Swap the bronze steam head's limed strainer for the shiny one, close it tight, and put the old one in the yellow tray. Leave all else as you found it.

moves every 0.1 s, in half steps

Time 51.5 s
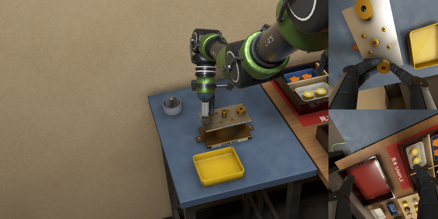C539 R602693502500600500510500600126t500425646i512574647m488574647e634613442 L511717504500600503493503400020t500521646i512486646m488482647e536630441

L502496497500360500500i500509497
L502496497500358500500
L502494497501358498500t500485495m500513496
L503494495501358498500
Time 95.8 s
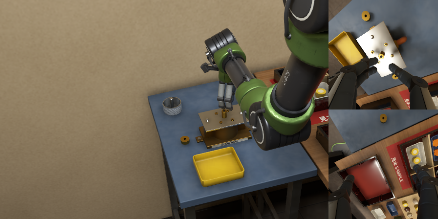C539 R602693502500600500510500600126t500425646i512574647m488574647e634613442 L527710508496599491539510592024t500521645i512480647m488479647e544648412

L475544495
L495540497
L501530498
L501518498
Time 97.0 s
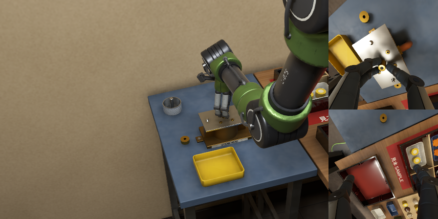C539 R602693502500600500510500600126t500425646i512574647m488574647e634613442 L525717508496599490538511592010t500514646i512488647m488486647e543648414

Lt500495500i500503500m500505500
Lt500500499i500501499m500505500
Lm500506500
Lt500495498i500506498m500503499
Lt500488496i500510497m500506497
Lt500486495i500511496m500506496
Lm500507496
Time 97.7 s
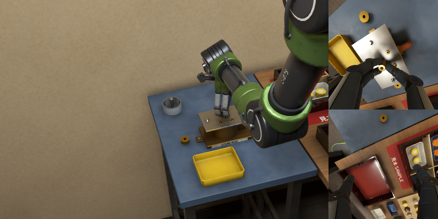C539 R602693502500600500510500600126t500425646i512574647m488574647e634613442 L525718508496599490538511592005t500512645i512489647m488491646e543648414

Li500511496
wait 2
L501482498
L502464497
L509446493t500488495i500512495
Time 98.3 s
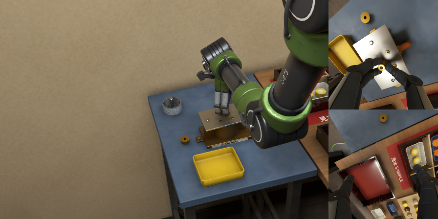C539 R602693502500600500510500600126t500425646i512574647m488574647e634613442 L525715508496599490538511592004t500512645i512489648m488492646e543648413

L521440484t500486494i500514494m500508497
L549452464t500485493i500515493m500509496
L575472444t500484493i500516493
L594498427
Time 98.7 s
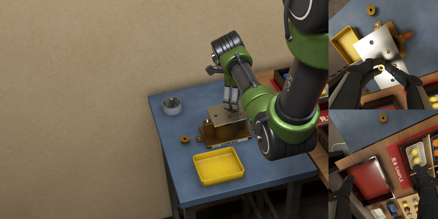C539 R602693502500600500510500600126t500425646i512574647m488574647e634613442 L534708501496599490538511592004t500511645i512489647m488492646e546651407

L600514424
L597536425
L589556432
L570580444
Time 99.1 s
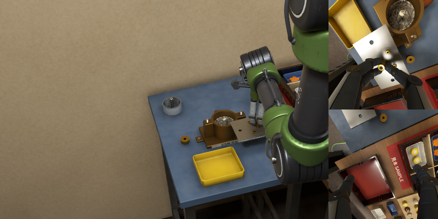C539 R602693502500600500510500600126t500425646i512574647m488574647e634613442 L550716489495599490538511592004t500511645i512489647m488492646e551654393

L552592459
L531588474
L515574486
L506552494
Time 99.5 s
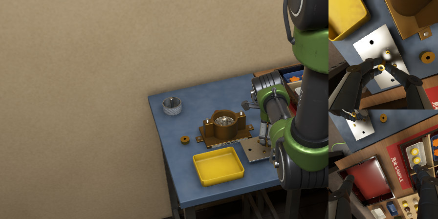C539 R602693502500600500510500600126t500425646i512574647m488574647e634613442 L555731485496599490538511592004t500511645i512489647m488492646e552654389

L502536497t500489495i500512495m500507497
L502518497t500496498i500504498m500502499
Lt500501500i500499500m500499500
Lt500502500i500498500m500498500
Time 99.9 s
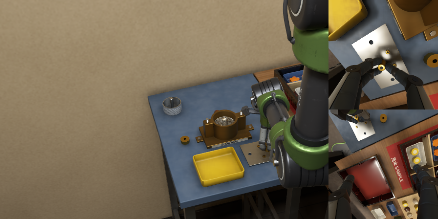C539 R602693502500600500510500600126t500425646i512574647m488574647e634613442 L555735484496599490538511592006t500513645i512488648m488491646e552654390

Lt500503500i500497500m500497500
Lt500504500i500496500m500495500
Lt500507500i500492499m500491500
Lt500505500i500494499
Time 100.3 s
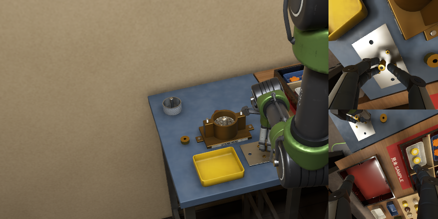C539 R602693502500600500510500600126t500425646i512574647m488574647e634613442 L556735484496599490538511592018t500518645i512482647m488484646e552654390

Li500497499
hold
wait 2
L501480498
L501460498
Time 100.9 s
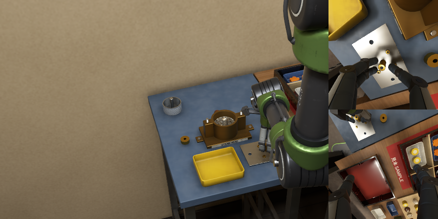C539 R602693502500600500510500600126t500425646i512574647m488574647e634613442 L556734484496599490538511592022t500520645i512481646m488481646e552654390

L501426498
L500400500
L485380510
L467378525500500500500t500496500i500504500m500503500
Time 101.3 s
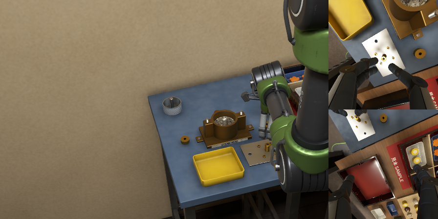C539 R602693502500600500510500600126t500425646i512574647m488574647e634613442 L555719485496599490538511592022t500520645i512481646m488481646e552654388

L445388542501500498500m500504500
L428400555i500504500
L416412564t500497499m500502500
L411422568502500501500t500490496i500507498m500507498
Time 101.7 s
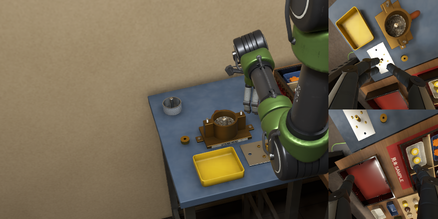C539 R602693502500600500510500600126t500425646i512574647m488574647e634613442 L543701494497600491538510592014t500516645i512485646m488484646e550653397

L412442567t500497499i500502499m500502499
L418466561t500493498i500506498m500506498
L440512543t500505502i500498501m500498501
L461556526503500499500t500505502
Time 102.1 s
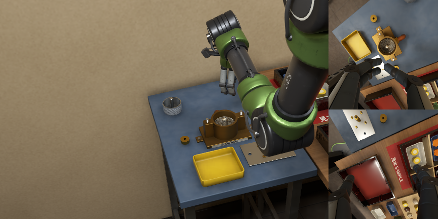C539 R602693502500600500510500600126t500425646i512574647m488574647e634613442 L529694505496600492538509592004t500510643i512489645m488489645e545649410

L482592510m500497502
L495604501i500498501
L502590497
L502564497
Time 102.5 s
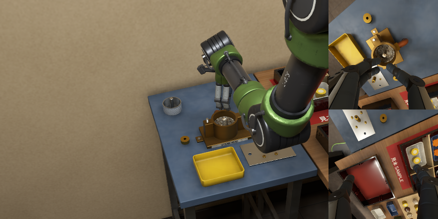C539 R602693502500600500510500600126t500425646i512574647m488574647e634613442 L526711507497600492538508592012t500515645i512486647m488486647e544649411

L502534497
hold
hold
hold
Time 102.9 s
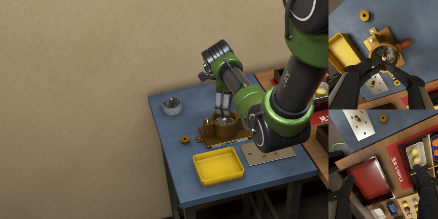C539 R602693502500600500510500600126t500425646i512574647m488574647e634613442 L526716507497600493538508592013t500515645i512486647m488486647e544649411

hold
L504510498
L504524498
L504534498
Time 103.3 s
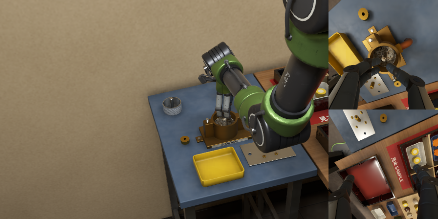C539 R602693502500600500510500600126t500425646i512574647m488574647e634613442 L526719507497600492538508592013t500515645i512486647m488486647e544649411

L503534499
L501528498
L501520498
L501510498
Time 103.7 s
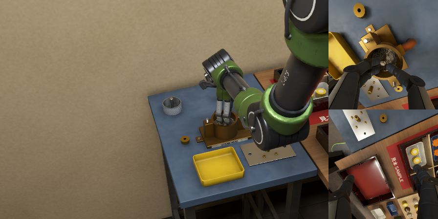C539 R602693502500600500510500600126t500425646i512574647m488574647e634613442 L526724507497600492538508592013t500515645i512486647m488486647e544648412

hold
hold
L502498497t500496500i500504500m500505500
Li500505500
Lt500495500i500505500m500505500
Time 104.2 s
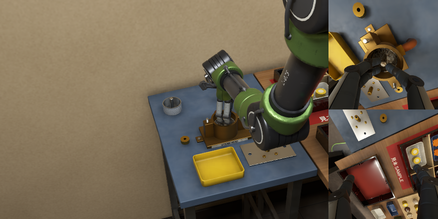C539 R602693502500600500510500600126t500425646i512574647m488574647e634613442 L526724507497600493538508592008t500513645i512487647m488488647e543648412

Lt500501500i500501500m500506500
Lt500501500m500506500
Lt500498499i500503499m500501499
Lt500493498i500505498m500502498
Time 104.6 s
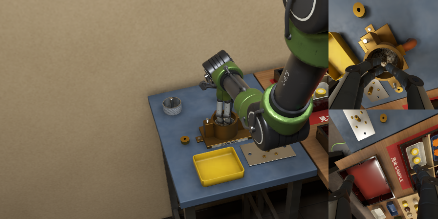C539 R602693502500600500510500600126t500425646i512574647m488574647e634613442 L526724507497600493538508592005t500514646i512488647m488494647e544648412

Li500506498
hold
hold
L501478498i500507498
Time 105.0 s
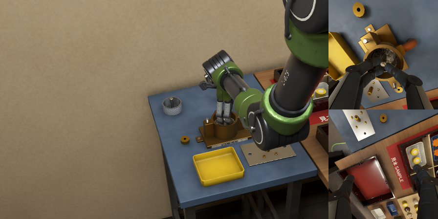C539 R602693502500600500510500600126t500425646i512574647m488574647e634613442 L526724507497600493538508592003t500511645i512488647m488495645e544648412

L501454498
L503420499
L502398497
L500386488500496500500
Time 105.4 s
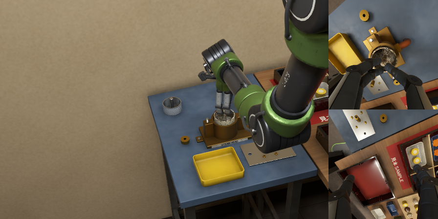C539 R602693502500600500510500600126t500425646i512574647m488574647e634613442 L526713507497600493538508592003t500511645i512488648m488495645e544649411

L498392476500492500500
L491426453500490500500
L487466432498490499500
L480512412498488499500
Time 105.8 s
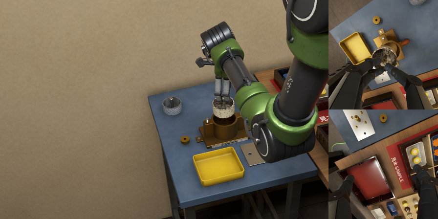C539 R602693502500600500510500600126t500425646i512574647m488574647e634613442 L525699500497600493534507594003t500511645i512488648m488495645e545651405

L477540401498486499500
L476558395499486502500
L477562394499486502500
L479560402499488502500
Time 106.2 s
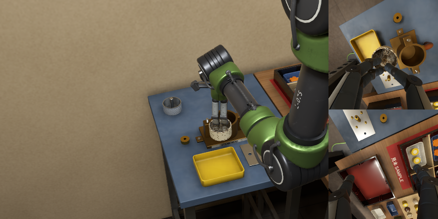C539 R602693502500600500510500600126t500425646i512574647m488574647e634613442 L520708483498600492526508596003t500511645i512488648m488495645e549654389

L482552413500490500500
L486540434500494500500
L491526453500496500500
L495514474
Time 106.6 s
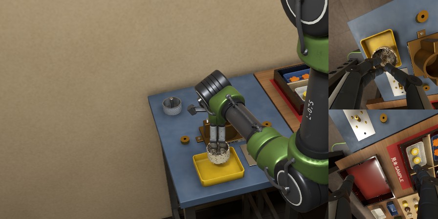C539 R602693502500600500510500600126t500425646i512574647m488574647e634613442 L518716470499600492521508597003t500511645i512488648m488495645e552655379

hold
hold
L502498497
hold
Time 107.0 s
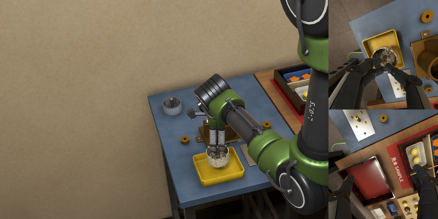C539 R602693502500600500510500600126t500425646i512574647m488574647e634613442 L517717469499600492521508597003t500511645i512488648m488495645e553655378

L502500497
L502512497
L502528497
L501538498
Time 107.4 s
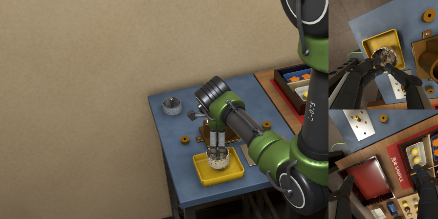C539 R602693502500600500510500600126t500425646i512574647m488574647e634613442 L517719468499600492521508597003t500511645i512488648m488495645e553655378

L501538498
L501532498
L501524498t500497499i500506498
L502514497t500499500i500502499
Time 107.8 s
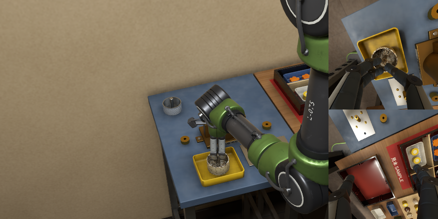C539 R602693502500600500510500600126t500425646i512574647m488574647e634613442 L517725469499600492521508597003t500511645i512488648m488495645e553655379

Lt500501500i500499500m500499500
Lt500502500i500498500m500497500
Lt500503500i500496500m500496500
Lt500504500i500496500m500495500
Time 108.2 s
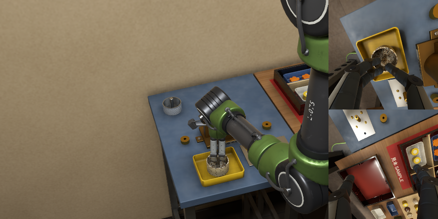C539 R602693502500600500510500600126t500425646i512574647m488574647e634613442 L517726468499600492521508597007t500513646i512486648m488493645e553655379

Li500496500
Li500499500m500495501
Li500500499m500495501
Li500501499m500496501
